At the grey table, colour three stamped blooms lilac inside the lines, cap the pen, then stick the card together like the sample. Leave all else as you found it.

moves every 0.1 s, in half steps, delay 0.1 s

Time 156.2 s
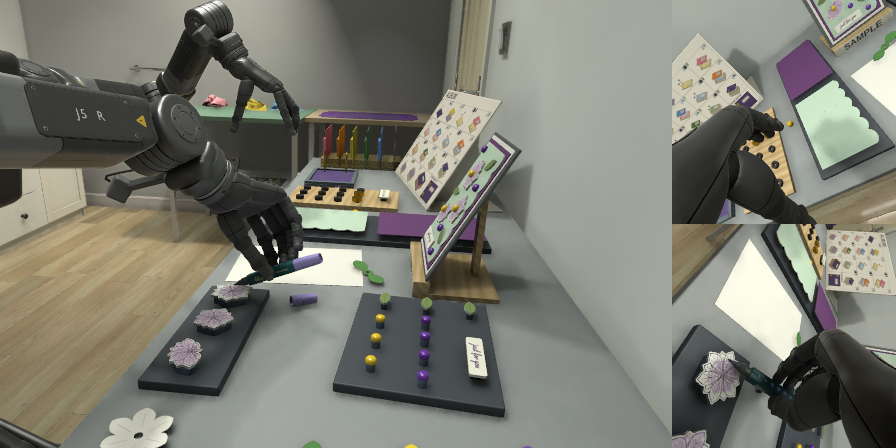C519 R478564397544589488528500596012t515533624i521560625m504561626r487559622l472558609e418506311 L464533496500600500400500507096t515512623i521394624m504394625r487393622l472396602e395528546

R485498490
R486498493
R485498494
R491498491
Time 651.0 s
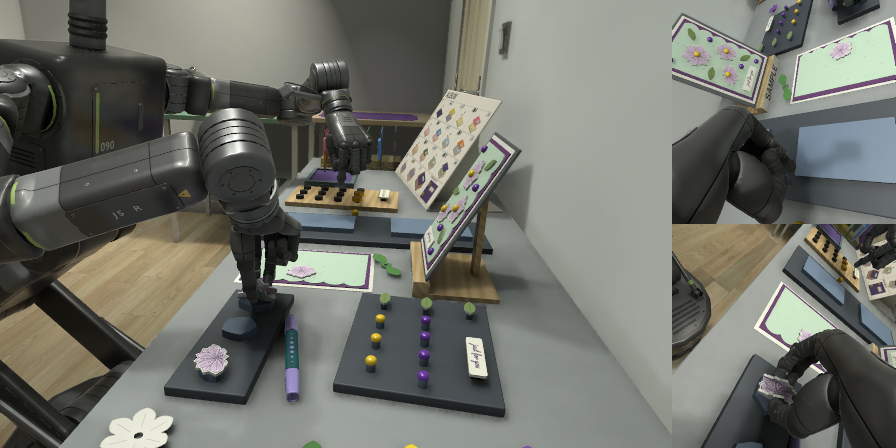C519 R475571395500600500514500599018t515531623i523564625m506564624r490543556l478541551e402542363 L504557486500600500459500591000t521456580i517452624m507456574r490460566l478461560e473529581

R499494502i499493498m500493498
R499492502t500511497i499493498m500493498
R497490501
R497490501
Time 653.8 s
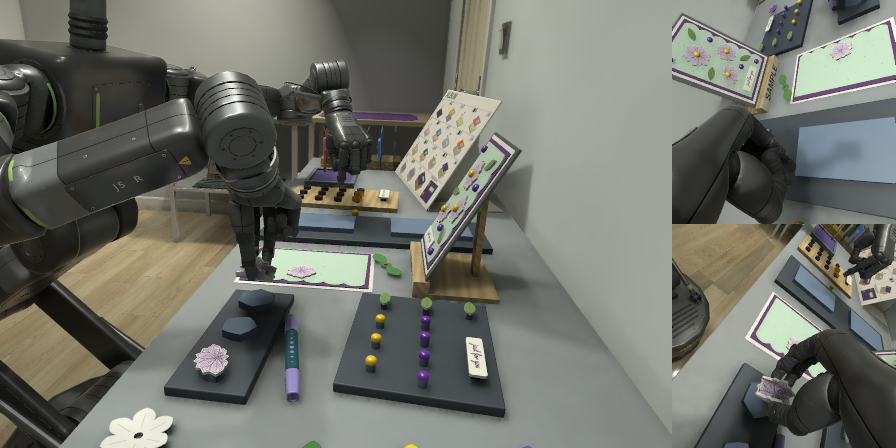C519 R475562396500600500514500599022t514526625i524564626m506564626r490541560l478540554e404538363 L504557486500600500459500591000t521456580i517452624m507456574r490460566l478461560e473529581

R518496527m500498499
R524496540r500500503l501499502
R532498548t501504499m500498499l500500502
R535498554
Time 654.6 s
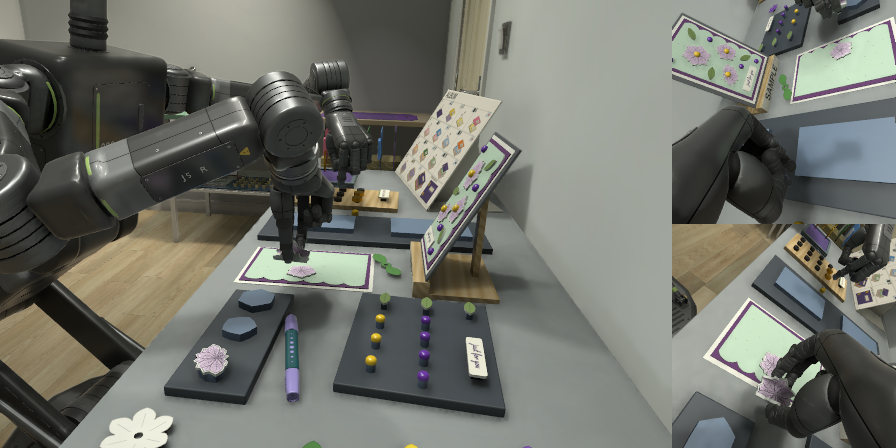C519 R487562413499600500513500599024t515525625i524564626m506564625r490541564l479539558e419539373 L504557486500600500459500591000t521456580i517452624m507456574r490460566l478461560e473529581

R538504558t500509498
R538506558t500506499r499500497l501501498e540494536
R536508557t500504499r499501498l500501498
R532506551t500503499i500498499m500498499r500500499
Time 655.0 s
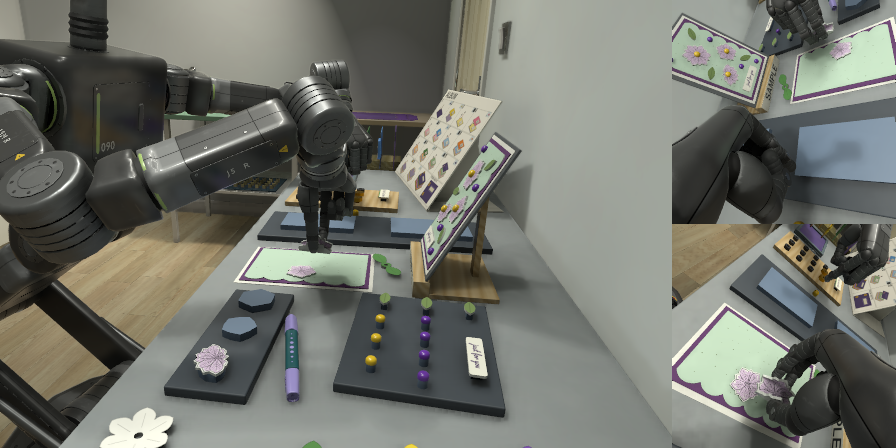C519 R495564425499600500513500599020t515528625i524564626m506564625r490541560l479540555e427538380 L504557486500600500459500591000t521456580i517452624m507456574r490460566l478461560e473529581

R525508542t500503499r500500501l500500501
R520506531t500503499r500500502l501499502
R511504522499498497500r500500503
R505500512t500508499m500497499r500500501
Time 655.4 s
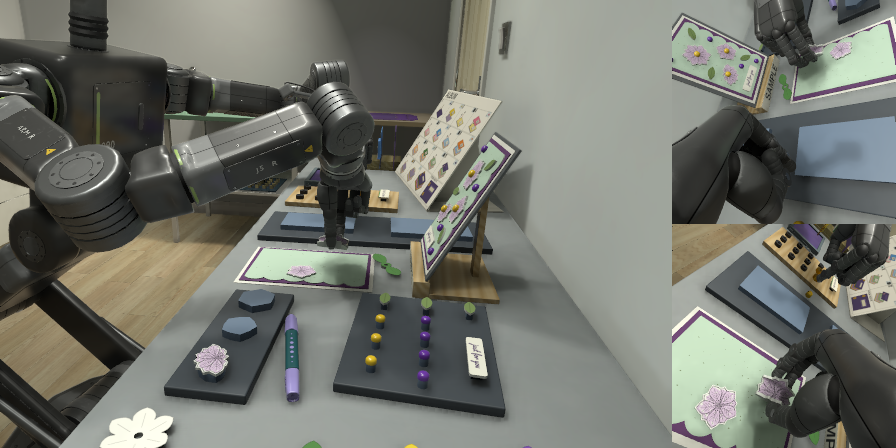C519 R501566433499600500513500599023t515526625i524564625m507564625r490541561l479540556e432538386 L504557486500600500459500591000t521456580i517452624m507456574r490460566l478461560e473529581

Rt501511498i499496500m500496499r500500499l500500499
Rt501512497i499496499m500495498r500500497l500500498
R498498499t501509498
Rt500506499m499496499r500501497l501501498
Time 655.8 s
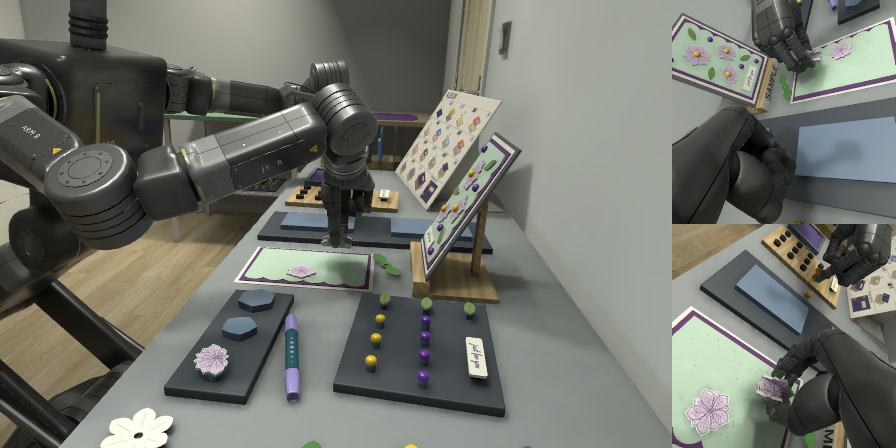C519 R501566434500600499512500599019t515529624i524563626m507563625r490541560l478540555e432538386 L504557486500600500459501591000t521456580i517452624m507456574r490460566l478461560e473529581

Rt500503499i499497499m499497499r500501499l500501499
Ri500498499m500498499r500501500
Rt500503500i500499500r500500502l500500501
R496498498l501499502
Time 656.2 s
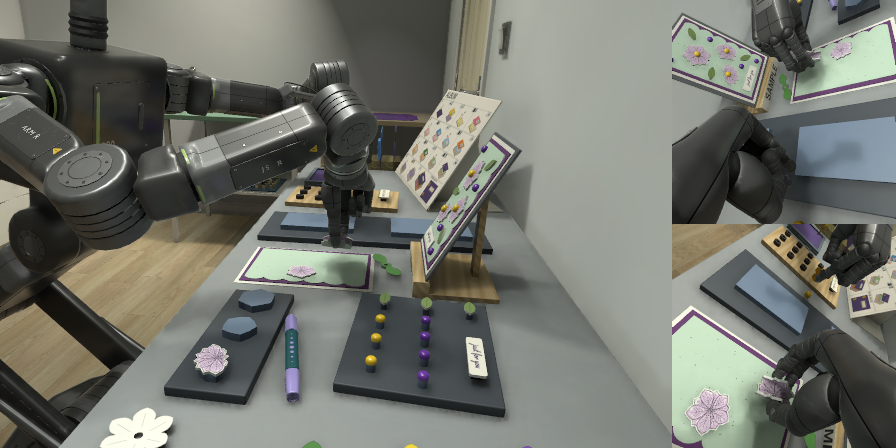C519 R502566434500600500512500599021t515527624i524563625m506563625r490542559l478541554e432538386 L504557486500600500459501591000t521456580i517452624m507456574r490460566l478461560e473529581

Rt500508498i499497499m500497499
Rt500507498i499497499
Rt500506498i500498499m500497499
Rt500504499
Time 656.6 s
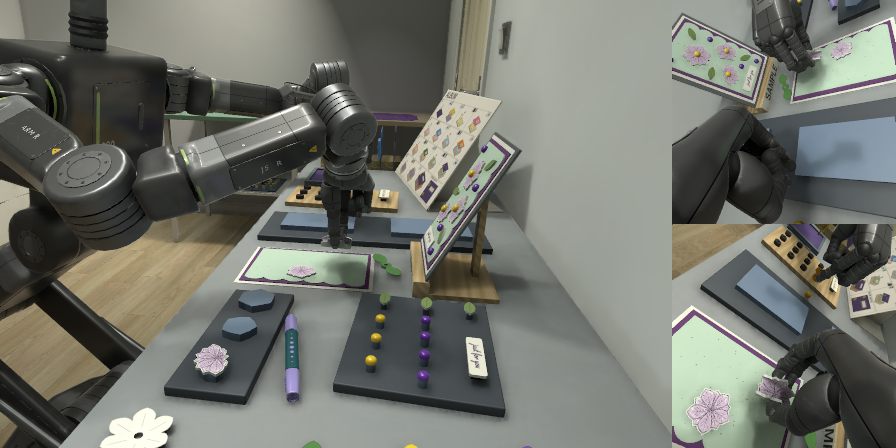C519 R501566434500600500512500599021t515527624i524563625m507563625r490542561l479540555e432538386 L504557486500600500459501591000t521456580i517452624m507456574r490460566l478461560e473529581

Rt500509498i500497499m499496499l500501499
R499506502t500511497i499496499m499495498r500500498l500501498
R498516504500498500500t501512497i499495499r500500497
R498528504m500495498l500501498
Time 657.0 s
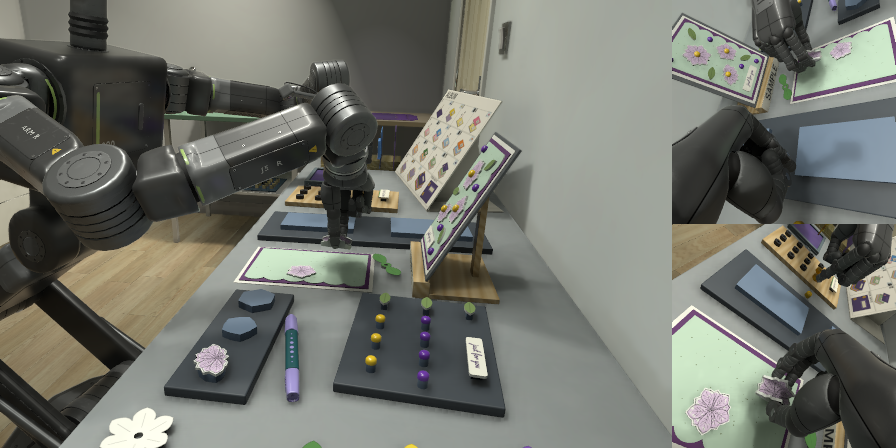C519 R502567434500600499512500599019t515529624i524563625m506563625r490542560l479541554e432539386 L504557486500600500459501591000t521456580i517452624m507456574r490460566l478461560e473529581

R498534504500496500500t501509498r499501498l500501498
R498532504r499501498
R498522504t500507499l500501498
R497514501t500506499i499497499m500497499r500501499l500500499
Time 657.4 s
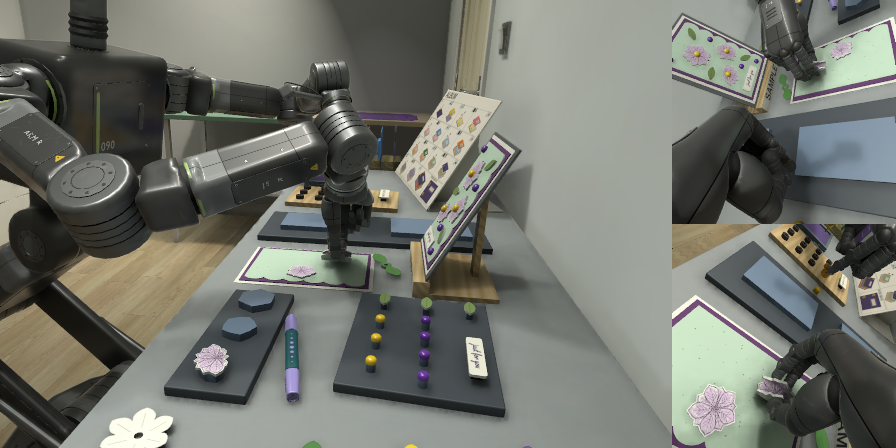C519 R502574435500600499510501600017t515530624i524563625m506562624r490542557l478542552e432542387 L504557486500600500459501591000t521456580i517452624m507456574r490460566l478461560e473529581

R498508499t500505499
Rt500503499i500498500m500498500r500500501l501499501
Rt500502500i500499500m500499500r500499502l501499502
Rr500499503l501499503
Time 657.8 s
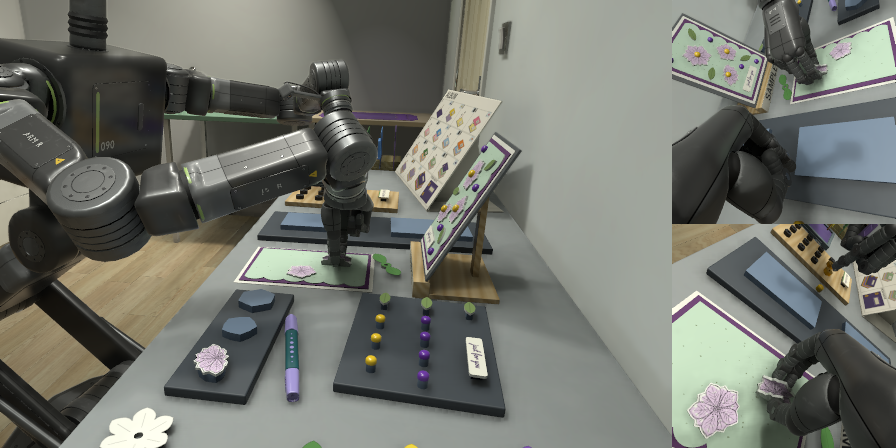C519 R502575435500600499510501600020t515528624i524564626m506563625r490542557l478541552e431543387 L504557486500600500459501591000t521456580i517452624m507456574r490460566l478461560e473529581

Rr500499503
Rt499505499r500499503l500499502
Rt499505499l500499502
Rr500499502
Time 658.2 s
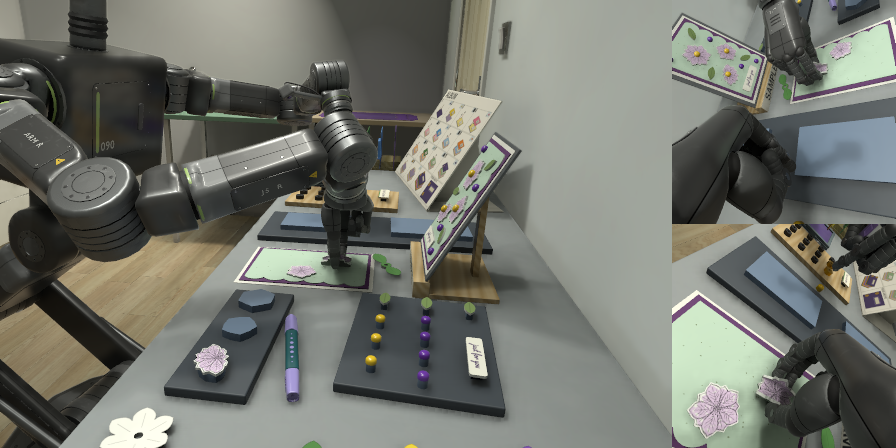C519 R502575435500600499510500600024t515526625i524564626m506564625r490541560l478540555e431543387 L504557486500600500459501591000t521456580i517452624m507456574r490460566l478461560e473529581

R498500499t500503500i500499500m500499500r500500501
R498498499t500501500i500499500m500499500r500501499l500501499
Rt500499500i500501500m500501500r500501499
Rt500499500i500502500m500502500r500500499
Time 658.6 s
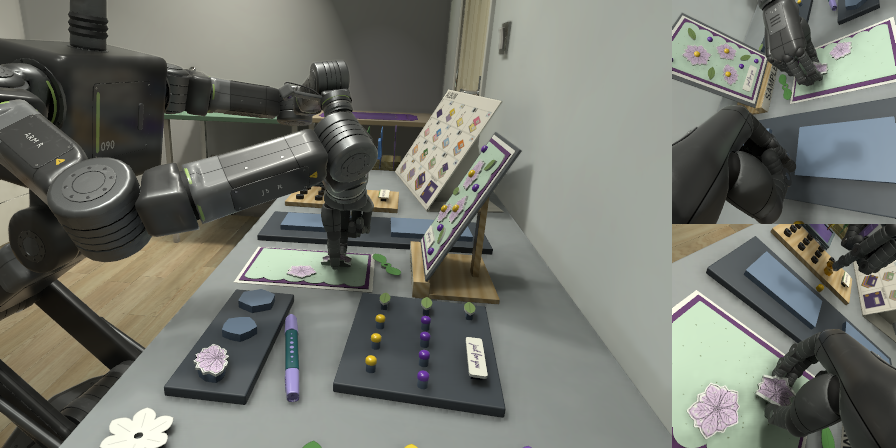C519 R502575435500600499510501600026t515524625i524565626m506565626r490541561l478540555e431543387 L504557486500600500459501591000t521456580i517452624m507456574r490460566l478461560e473529581

Rt500498500i500502500
Rt500498499i500503499m500502499
Rt500495499i499508499m500507499r500500502l500500501
Rt500497499m500507499r500499503l500500502
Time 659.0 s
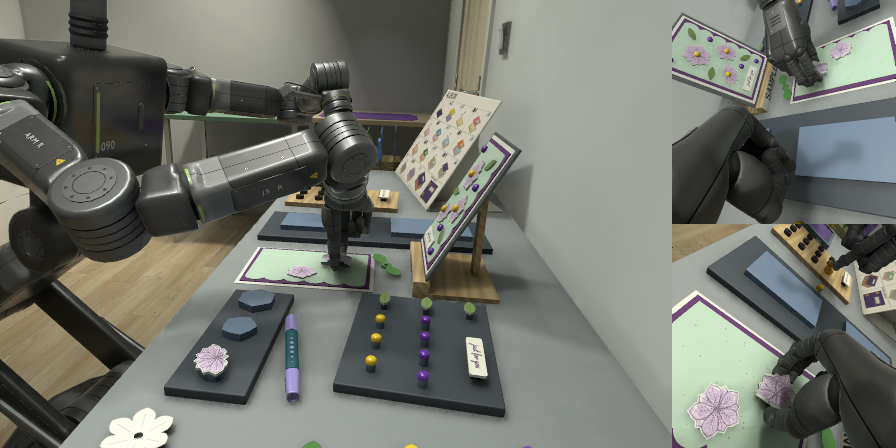C519 R502575435500600499510501600037t515518625i524571626m506570626r490541561l478540555e431543387 L504557486500600500459501591000t521456580i517452624m507456574r490460566l478461560e473529581

Rt500499499i499506499m500506499r500499504
Rt500502499
Rt500506500i500498500m500499500r500500503l501499503
Rt501511499i500494500m500494500r500500499l501499501
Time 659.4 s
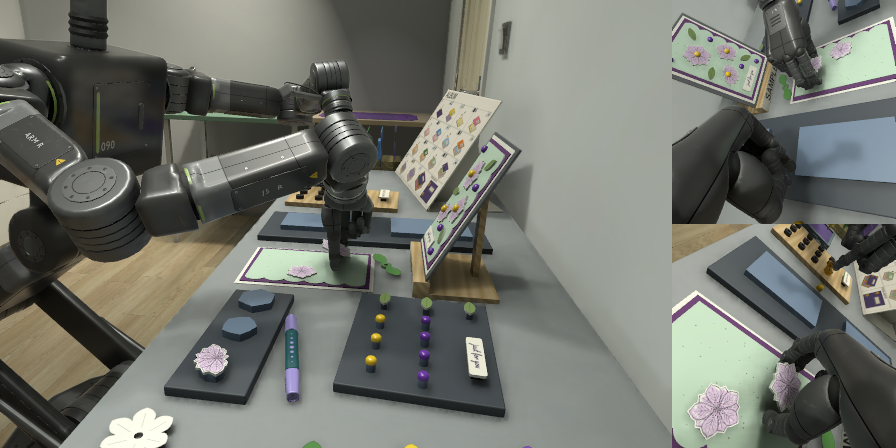C519 R502575435500600499510501600043t515518624i523576625m506576625r490540564l478540557e431543387 L504557486500600500459501591000t521456580i517452624m507456574r490460566l478461560e473529581

Rt500502501i500497501m500498501r500500501l501499503
Rt500505500i500498500m500498500l500500501
Rt499496500i500501500m500501500
Rt500497500i500501500m500501500
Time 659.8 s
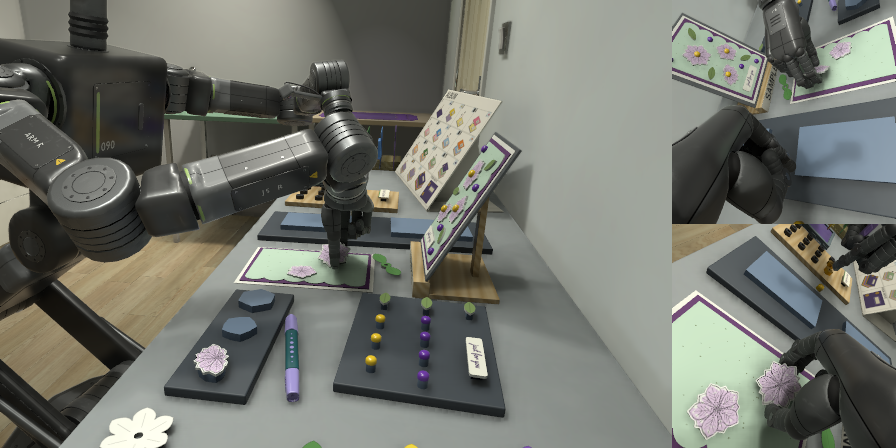C519 R502575435500600499510501600033t515524624i523572625m506572625r490540566l479539559e431543387 L504557486500600500459501591000t521456580i517452624m507456574r490460566l478461560e473529581

hold
hold
hold
hold
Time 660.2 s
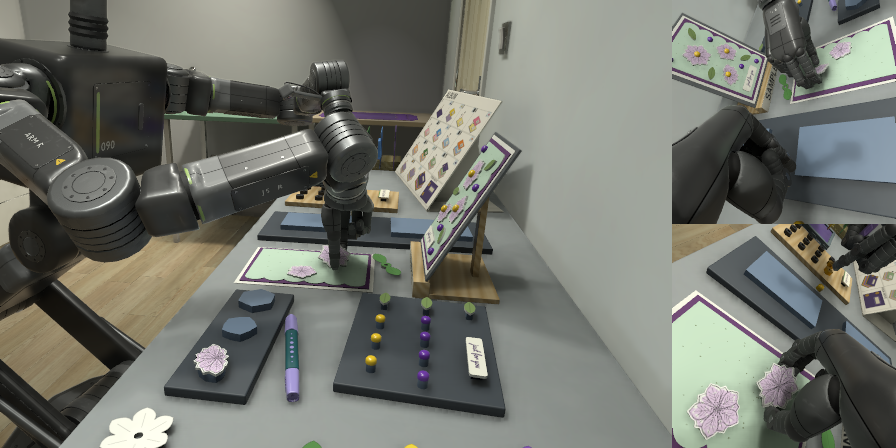C519 R502575435500600499510501600038t515521624i523573625m507573625r490540566l478539559e431543387 L504557486500600500459501591000t521456580i517452624m507456574r490460566l478461560e473529581

hold
R498496499
R499496497500498500500
R500496496500496500500
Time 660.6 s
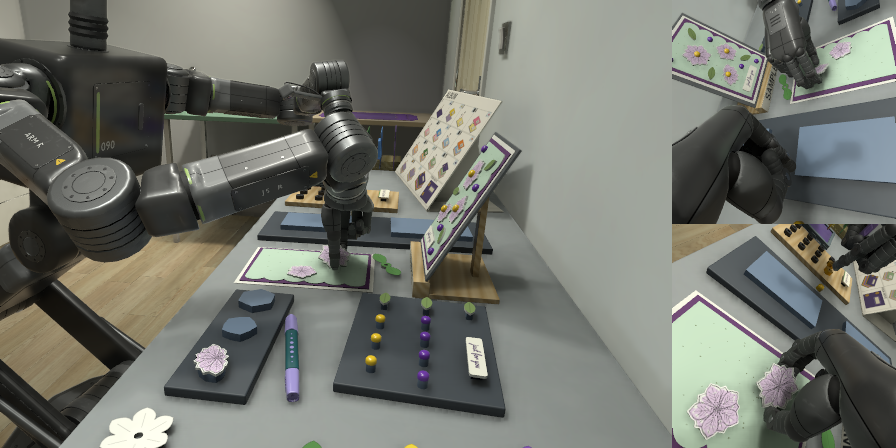C519 R502575435500600499509501600038t515521624i523573625m507573625r490540566l478539559e432543387 L504557486500600500459501591000t521456580i517452624m507456574r490460566l478461560e473529581

R500496496500494500500
R501496494500494500500
R502498492500492500500
R502498492500492500500
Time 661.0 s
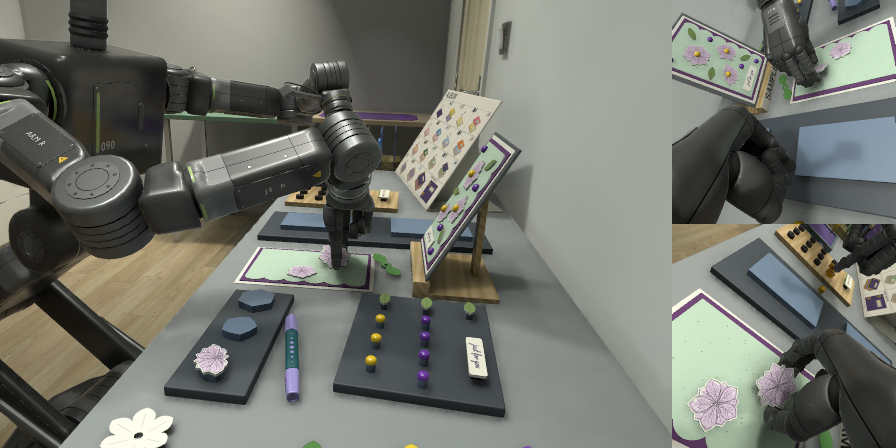C519 R502575433500600499506501600038t515521624i523573625m507573625r490540566l478539559e433542388 L504557486500600500459501591000t521456580i517452624m507456574r490460566l478461560e473529581

R501498494500494500500
R500498496500496500500
R499498497
R499498497500498500500
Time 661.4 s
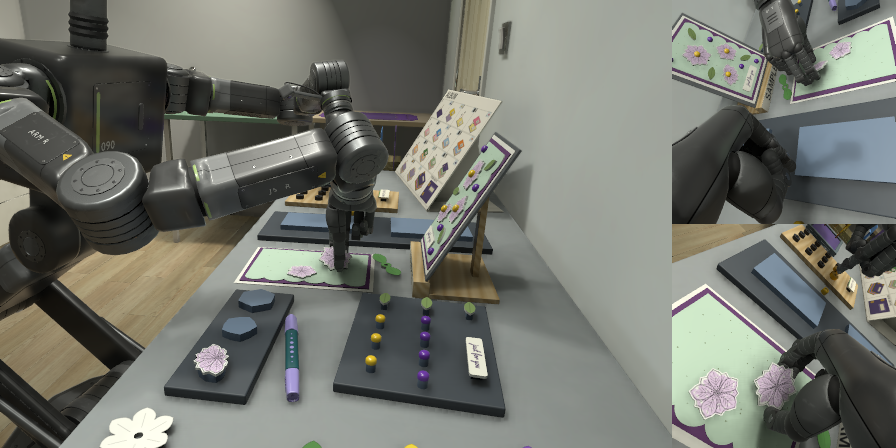C519 R503575432500600500501500600038t515521624i523573625m507573625r490540566l478539559e434541389 L504557486500600500459501591000t521456580i517452624m507456574r490460566l478461560e473529581

hold
hold
hold
R497498501500498500500
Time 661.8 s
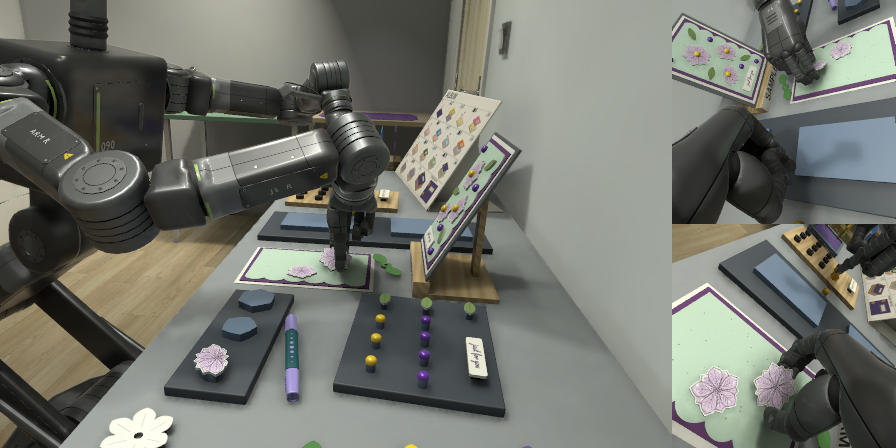C519 R503575432500600500501500600038t515521624i523573625m507573625r490540566l478539559e434541389 L504557486500600500459501591000t521456580i517452624m507456574r490460566l478461560e473529581

R497498501500496500500
R497498501501492498500
R499498502501488498500
R499496502500486500500
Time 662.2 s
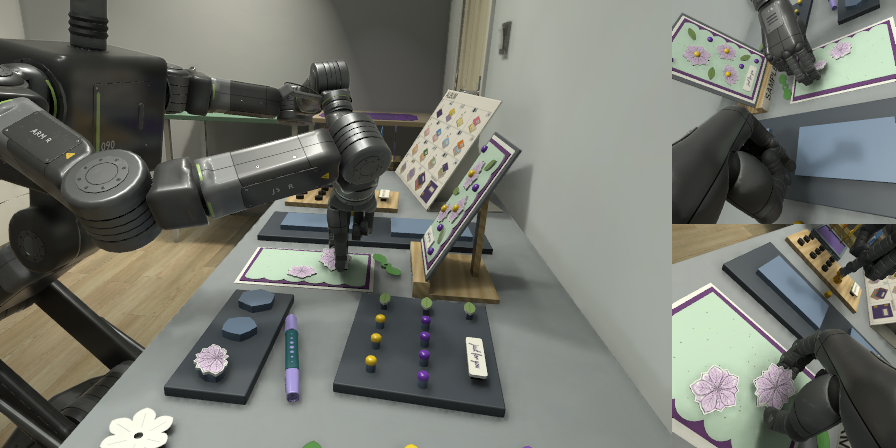C519 R503575432500600500495500600038t515521624i523573625m507573625r490540566l478539559e435541390 L504557486500600500459501591000t521456580i517452624m507456574r490460566l478461560e473529581

R499496502500486500500
R497498501500488500500
R497500501500492500500t500497500i500503500m500503500
R497498501
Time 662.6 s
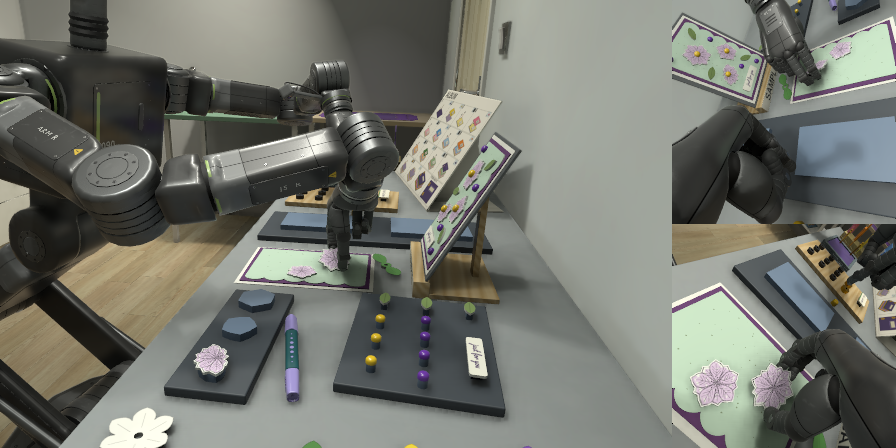C519 R503575433500600500487500599039t515520624i523574625m507574625r490540566l478539559e436539393 L504557486500600500459501591000t521456580i517452624m507456574r490460566l478461560e473529581

hold
R498498504t500496500i500504500m500504500
R498498504t500497500i500502500m500502500
R498498504t500494500i500505500m500505500
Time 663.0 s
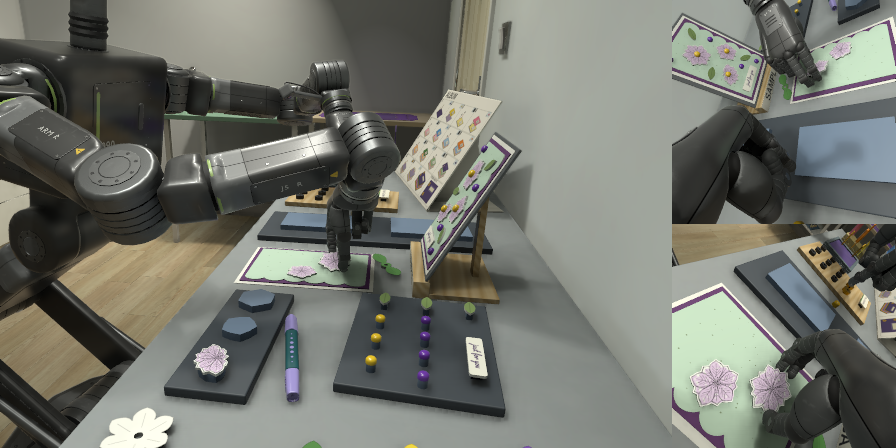C519 R503575433500600500487500599048t515516624i523578625m507578625r490540566l478539559e437539393 L504557486500600500459501591000t521456580i517452624m507456574r490460566l478461560e473529581

R496498503t500498500i500502500m500502500
R495498504t500494500i500506500m500506500
hold
R497498501
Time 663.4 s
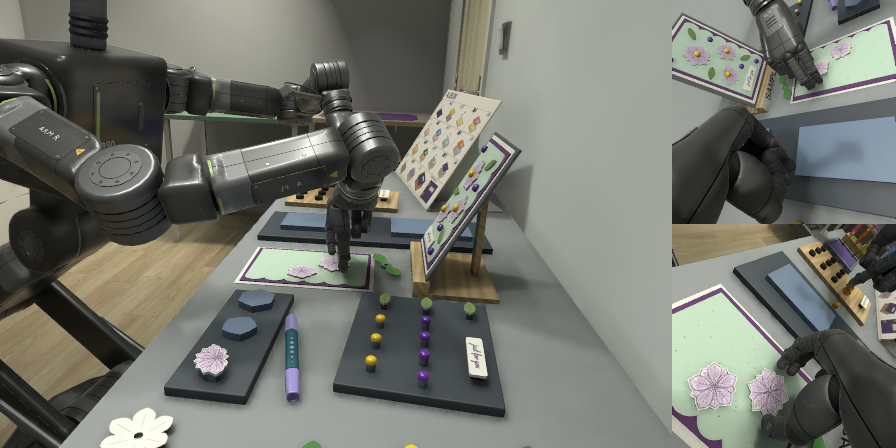C519 R503575434500600500487500599057t515511624i523583625m507583625r490540566l478539559e437540393 L504557486500600500459501591000t521456580i517452624m507456574r490460566l478461560e473529581

hold
hold
R489500499502500501500
R482500500506500501500
R484500501
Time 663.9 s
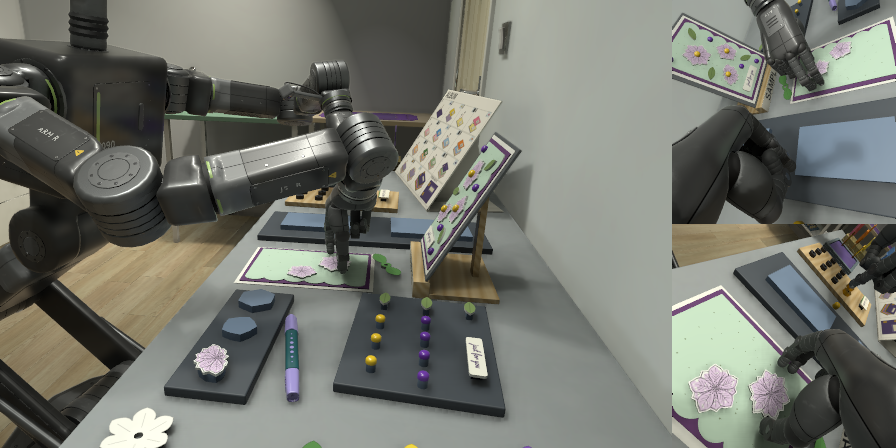C519 R501575434500600502487498599060t515509624i523584625m507585625r490540566l478539559e435541392 L504557486500600500459501591000t521456580i517452624m507456574r490460566l478461560e473529581

R492498503
R497498505
R497500505
R499500506
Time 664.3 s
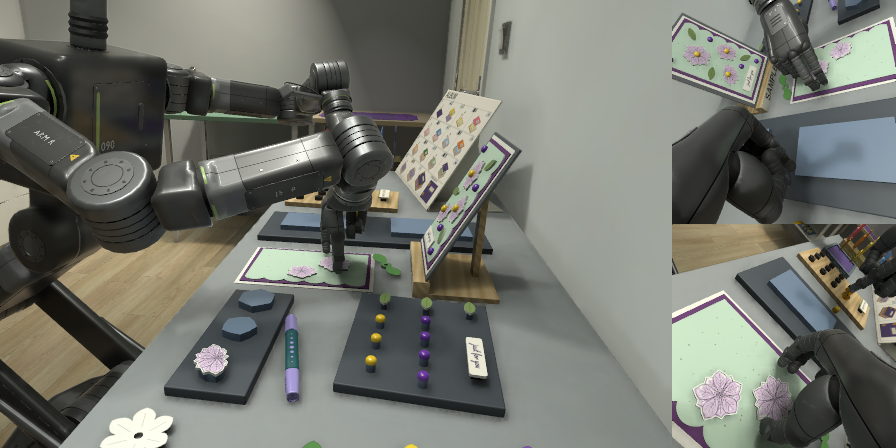C519 R501575435500600503487497599060t515509624i523584625m507585625r490540566l478539559e435542391 L504557486500600500459501591000t521456580i517452624m507456574r490460566l478461560e473529581

R502498505
R503498506
R503498506
hold
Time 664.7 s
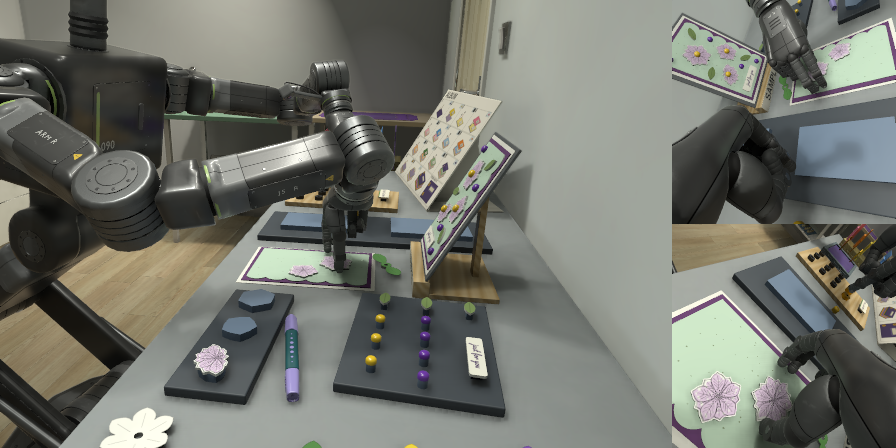C519 R502575436500600502487498599061t515509624i523584625m507585625r490540566l478539559e436541393 L504557486500600500459501591000t521456580i517452624m507456574r490460566l478461560e473529581

hold
R498498499
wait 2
R497500501496500498500
R497500501494500499500
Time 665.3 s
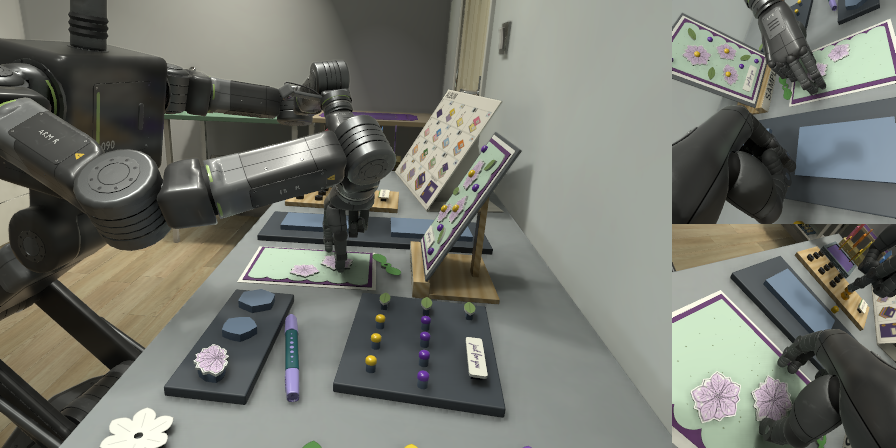C519 R502575437500600501487499599061t515509624i523584625m507585625r490540566l478539559e436541393 L504557486500600500459501591000t521456580i517452624m507456574r490460566l478461560e473529581

hold
Rt500504500i500497500m500497500
R497500501t500505500i500498500m500498500
Rt500511500i500496500m500496500r500500498l501500499
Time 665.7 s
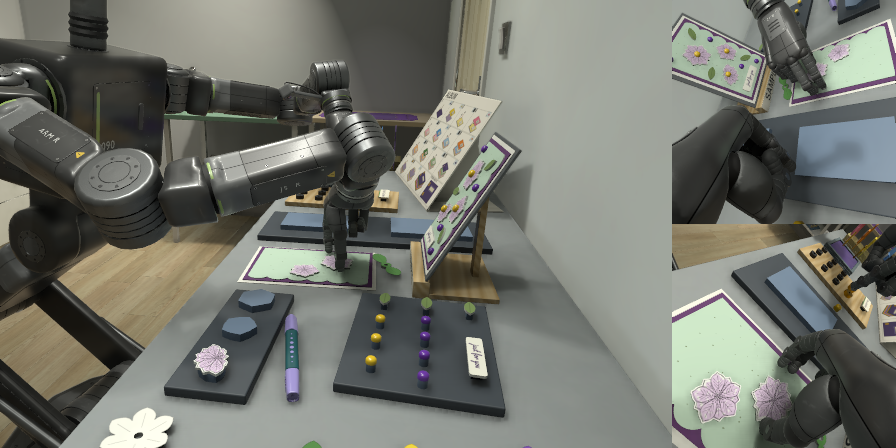C519 R502575437500600500487500599057t515511624i523582625m507584625r490540566l478539559e436541393 L504557486500600500459501591000t521456580i517452624m507456574r490460566l478461560e473529581

R498500504t500511500i500496500m500495500r500500497l501500497
Rt500511499i500495500m500495499
Rt500496500i500501500m500499500r500500502l500500501
Rt500493500m500502500r500500502
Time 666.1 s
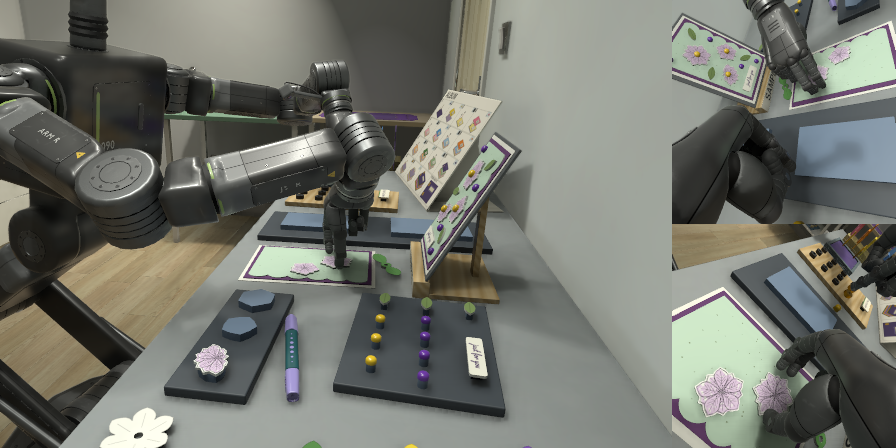C519 R502575437500600500487500599045t515519624i524579625m507579625r490540563l479539557e436541393 L504557486500600500459501591000t521456580i517452624m507456574r490460566l478461560e473529581

R497500501t500491500
Rr500500501l500500501
Rt500499500i500503500
Rt500501500
Rt500502500i501503500
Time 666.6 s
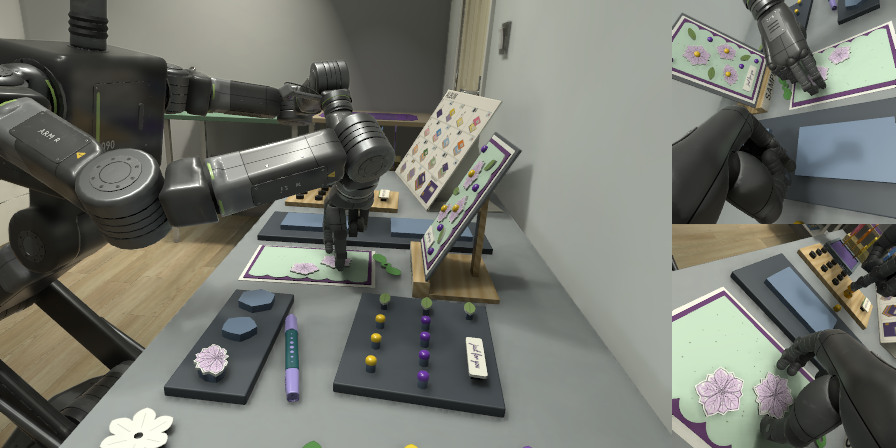C519 R502576437500600500487500599055t515511624i524582625m507581625r490540566l479539559e436541393 L504557486500600500459501591000t521456580i517452624m507456574r490460566l478461560e473529581

R497498501m500500501
R497496501
R498492499e502490496
R498488499i500499500
R497486501i499498500
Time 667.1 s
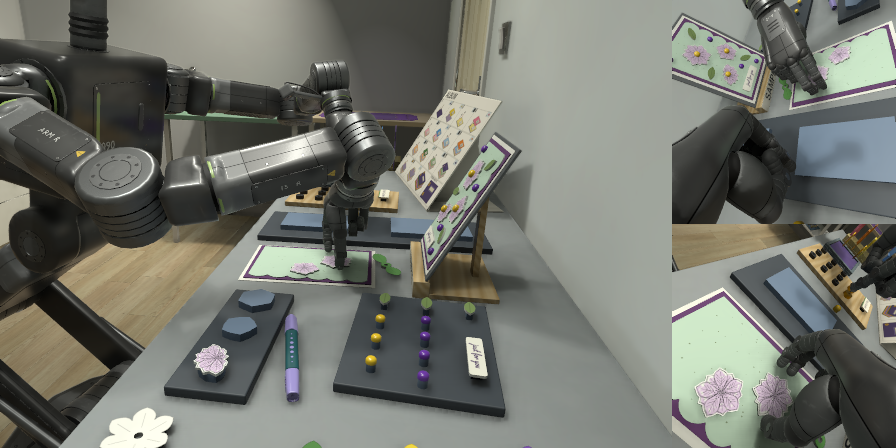C519 R502575437500600500487500599055t515512624i524583625m507581626r490540566l479539559e436540393 L504557486500600500459500591000t521456580i517452624m507456574r490460566l478461560e473529581

R497486505503500499500
R496486512504500500500
R495488522508500502500
R494494529509500500500
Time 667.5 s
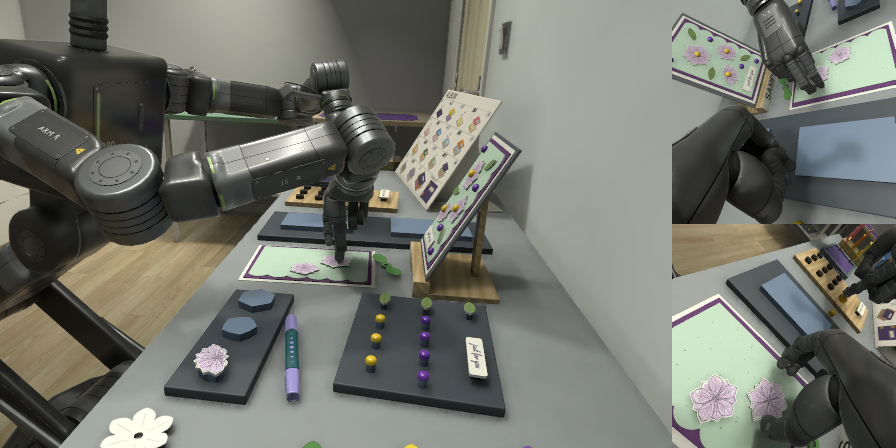C519 R501572440499600503487497599054t515512624i523581625m507581626r490540566l479539559e437540393 L504557486500600500459501591000t521456580i517452624m507456574r490460566l478461560e473529581

R493498530511500501500
R494502524
R495506513504500500500
R497510505
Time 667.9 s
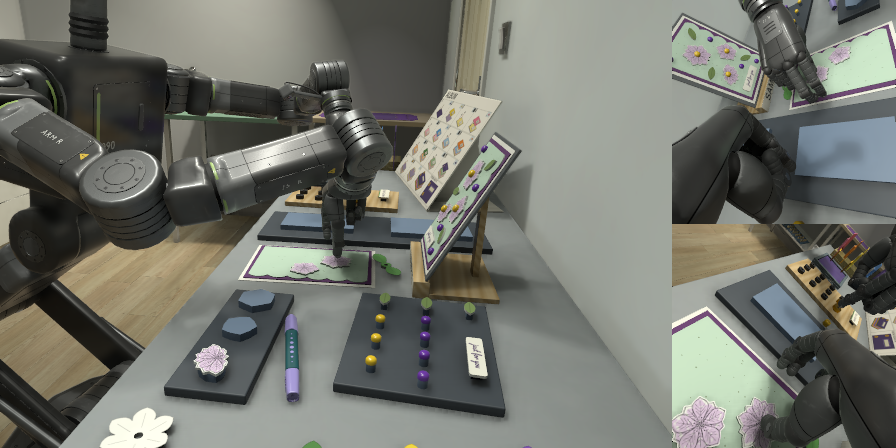C519 R501573445499600508487492599054t515512624i523581625m507581626r490540566l479539559e437542394 L504557486500600500459501591000t521456580i517452624m507456574r490460566l478461560e473529581

R498512499
R498510499
hold
hold
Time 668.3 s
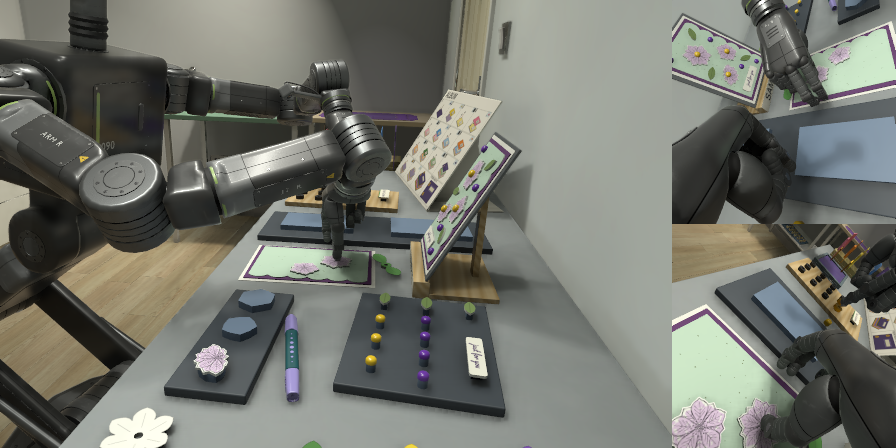C519 R501574445499600508487492599054t515512624i523581625m507581626r490540566l479539559e437543395 L504557486500600500459501591000t521456580i517452624m507456574r490460566l478461560e473529581

R498500499
R498490499502500501500
R498480499
R496468498
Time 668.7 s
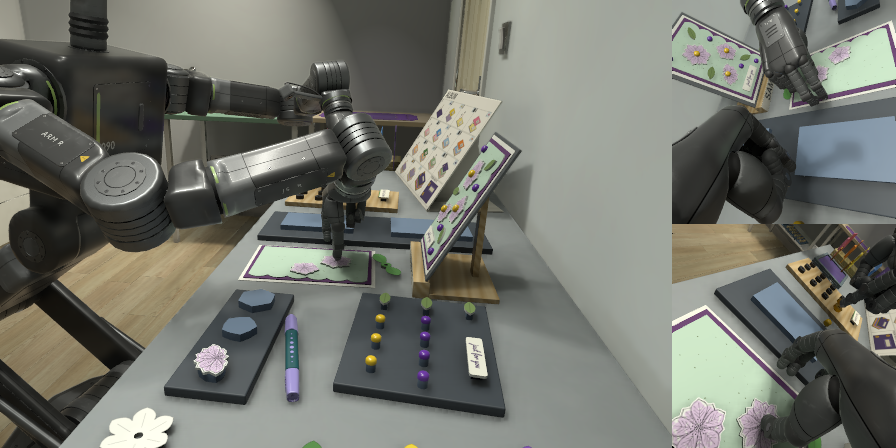C519 R501572445499600508487492599054t515512624i523581625m507581626r490540566l479539559e437542395 L504557486500600500459500591000t521456580i517452624m507456574r490460566l478461560e473529581

R496464500
R496466498
R498472499
R498482499
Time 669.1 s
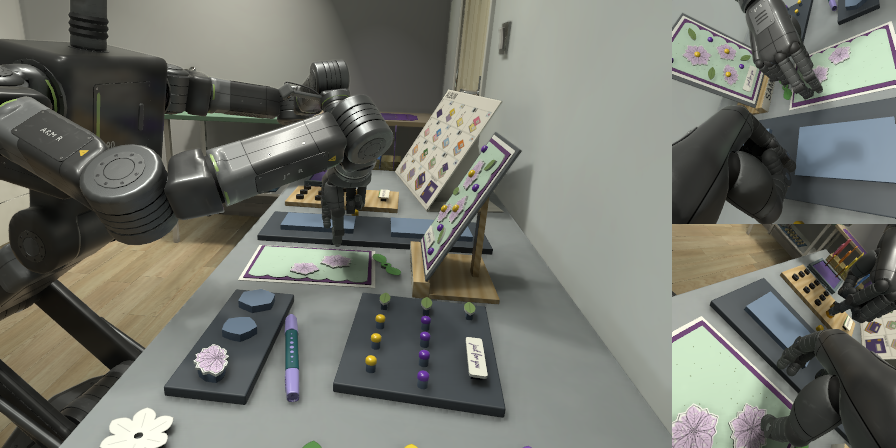C519 R501566445499600508487492599054t515512624i523581625m507581626r490540566l479539559e438539394 L504557486500600500459501591000t521456580i517452624m507456574r490460566l478461560e473529581

hold
hold
hold
R494496490
R489494478
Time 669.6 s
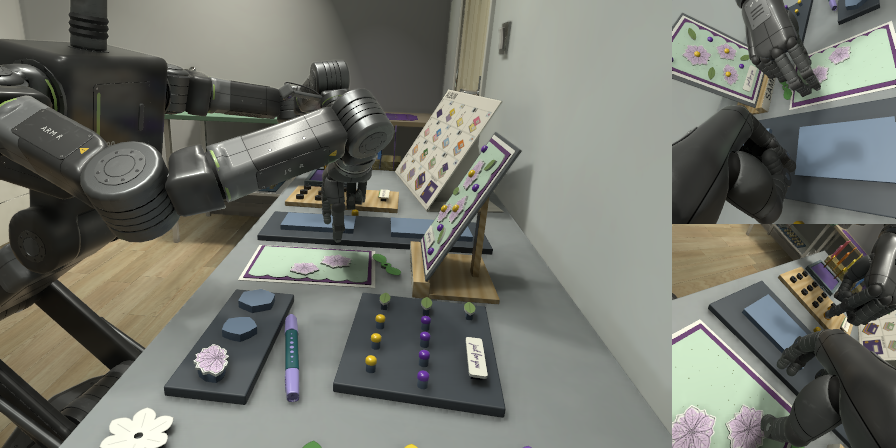C519 R501566445499600508487492599054t515512624i523581625m507581626r490540566l479539559e438539394 L504557486500600500459501591000t521456580i517452624m507456574r490460566l478461560e473529581

R483492460498500499500
R477492441
R468490418497502501500e465494450
R460490403497502501500e456492441
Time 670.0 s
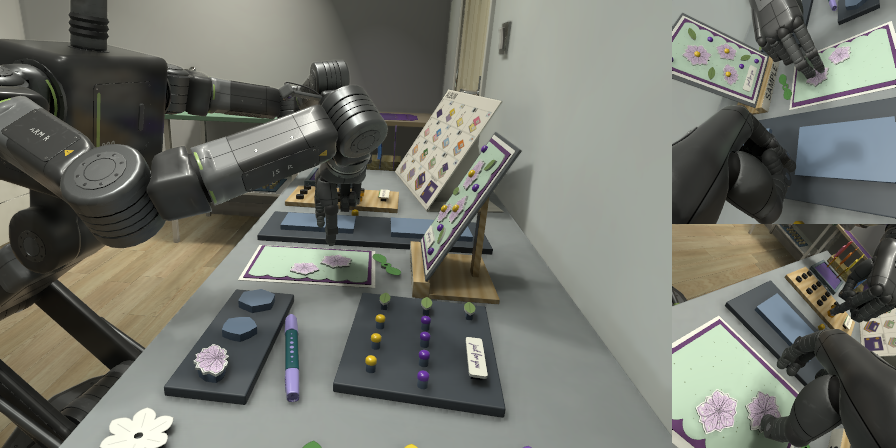C519 R496564433499600507487493599054t515512624i523581625m507581626r490540566l479539559e433539387 L504557486500600499459501591000t521456580i517452624m507456574r490460566l478461560e473529581

R458488395498502499500e452492441
R457490392498502499500
R456490389496502500500
R456490389
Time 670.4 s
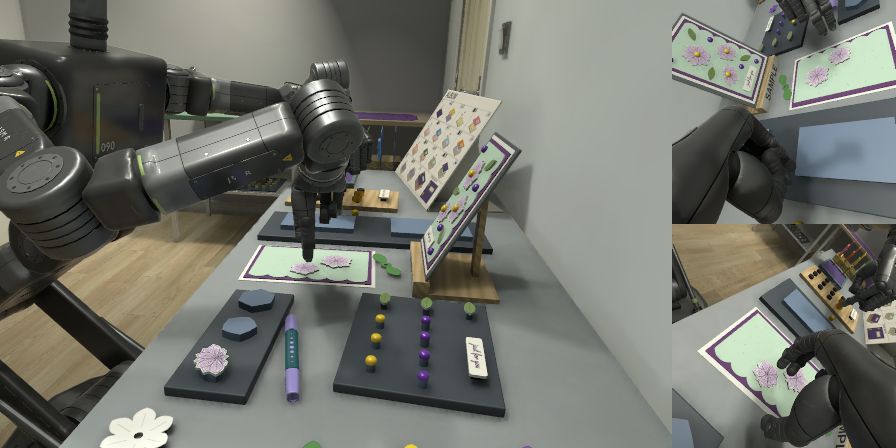C519 R488562411500600505489495599054t515512624i523581625m507581626r490540566l479539559e422538375 L504557486500600500459501591000t521456580i517452624m507456574r490460566l478461560e473529581

R456490389497502501500
R456492389497502501500e456480464
R457494392496502500500e456466464
R457492392496502500500e460466468
